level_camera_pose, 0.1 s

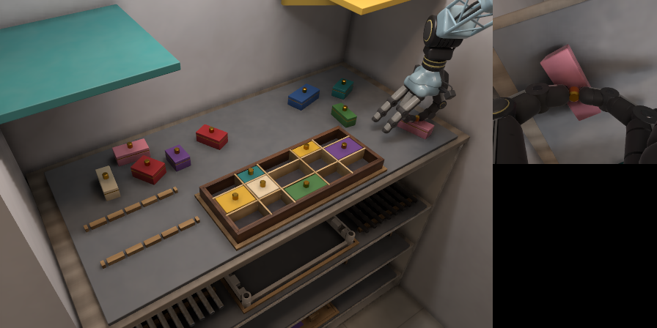R 517 742 1021, 0 100 -4, -97 -1 -26, 9, tips 0 -18 157, 30 118 162, 0 14 159, -30 119 162. Camera 793, 0 67 74, 100 0 0
R629686505500600496403499474009t500500500i500500500m500500500r500500500

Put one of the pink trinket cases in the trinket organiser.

R629683505500600496403499476000t500511494i500492506m500482490r500492506
